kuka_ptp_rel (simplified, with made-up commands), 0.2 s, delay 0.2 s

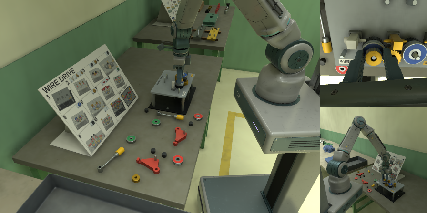R joints -4 39 -46 126 49 36 115, 391 -225 133, -1 0 -100, -23 -97 0, 30. Torso joints 595. Base. Camera 512 746 677, -3 -81 -58, -100 4 -1

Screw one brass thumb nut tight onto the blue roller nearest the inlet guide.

PTP_REL {A1 0.72, A2 -2.38, A3 1.03, A4 -0.10, A5 -4.34, A6 -0.18, A7 -8.05}
